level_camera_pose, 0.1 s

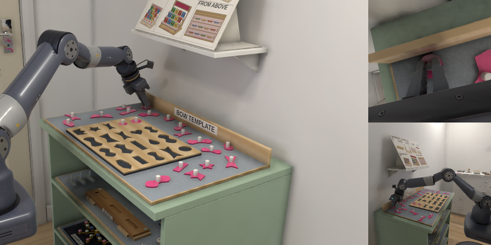R -125 534 1699, 40 87 30, 60 0 -80, 11. Base. Camera 568, 2 34 94, 100 -5 0
R469634675540587530560500420011 B500500500

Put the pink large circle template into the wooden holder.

R469630674540587530560500420007
